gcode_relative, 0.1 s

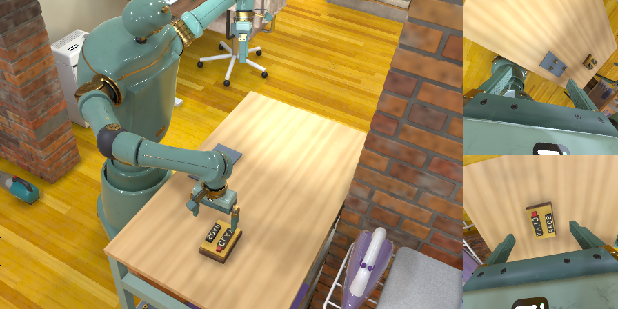R 630 -383 155, 3 -1 -100, -100 -4 -3, 110. L 410 185 310, 22 -31 -92, 35 -86 38, 110. Base. Camera 1021 -1075 1185, -32 64 -70, 87 49 4

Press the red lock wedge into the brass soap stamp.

T1 G91 G1 X-0.8 Y0.1 Z-0.1
